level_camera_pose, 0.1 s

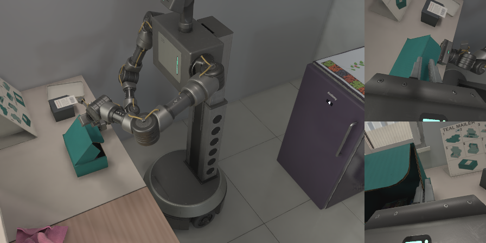R -478 1351 1367, -88 0 -47, -47 -1 88, 2. L -411 1229 1284, -40 77 51, 79 0 62, 18. Base. Camera 1457, 2 69 73, 100 -3 0
R381838592412500453453499588002 L397807571460577551579500562018 B500500500

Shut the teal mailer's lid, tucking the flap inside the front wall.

R381838592412501453453499588000 L396810568470579554587500549032
